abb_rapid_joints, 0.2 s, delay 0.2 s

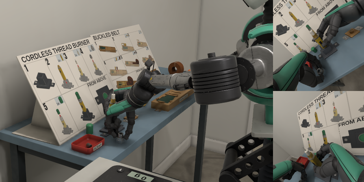R joints 55 28 -69 102 -158 30 -72, 523 132 67, 2 90 -44, 100 -3 -1, 18, tips 14 30 125, 24 64 126, 6 63 126, -10 40 66, -22 39 60. L joints 111 72 -120 128 50 -51 60, 464 214 29, 0 0 -100, -98 19 0, 22, tips 15 -28 124, 23 -65 125, 6 -65 125, -10 -40 66, -21 -40 59. Torso joints 239. Camera 92 1262 530, 28 -91 -31, -95 -31 3
T_ROB_R: MoveAbsJ [54.6,28.0,-69.0,101.7,-157.9,30.4,-72.4], vmax, fine, tool0;
T_ROB_R: g_MoveTo 18.0;
T_ROB_R: Set_thumb [14.5,30.1,124.6];
T_ROB_R: Set_index [24.4,63.6,125.8];
T_ROB_R: Set_middle [6.0,62.5,125.7];
T_ROB_R: Set_ring [-9.9,40.2,66.2];
T_ROB_R: Set_little [-21.5,38.7,59.5];
T_ROB_L: MoveAbsJ [110.7,72.2,-119.7,127.7,49.9,-50.6,60.4], vmax, fine, tool0;
T_ROB_L: g_MoveTo 21.9;
T_ROB_L: Set_thumb [14.9,-28.4,124.5];
T_ROB_L: Set_index [23.3,-65.2,125.4];
T_ROB_L: Set_middle [6.4,-65.4,125.2];
T_ROB_L: Set_ring [-9.8,-40.2,65.8];
T_ROB_L: Set_little [-21.1,-39.5,59.0];
Set_torso [238.9];

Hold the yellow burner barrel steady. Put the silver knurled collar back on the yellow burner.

T_ROB_R: MoveAbsJ [54.6,28.0,-69.0,101.8,-158.0,30.5,-72.4], vmax, fine, tool0;
T_ROB_R: g_MoveTo 0.6;
T_ROB_R: Set_thumb [18.8,63.6,108.7];
T_ROB_R: Set_index [20.7,43.6,118.2];
T_ROB_R: Set_middle [5.1,46.5,117.0];
T_ROB_R: Set_ring [-9.9,40.2,63.2];
T_ROB_R: Set_little [-21.0,39.2,57.0];
T_ROB_L: MoveAbsJ [110.1,71.4,-121.2,126.9,47.6,-49.3,62.2], vmax, fine, tool0;
T_ROB_L: g_MoveTo 4.3;
T_ROB_L: Set_thumb [17.1,-52.0,115.4];
T_ROB_L: Set_index [21.9,-53.1,121.6];
T_ROB_L: Set_middle [5.9,-53.6,120.4];
T_ROB_L: Set_ring [-9.8,-40.2,63.3];
T_ROB_L: Set_little [-21.1,-39.5,57.0];
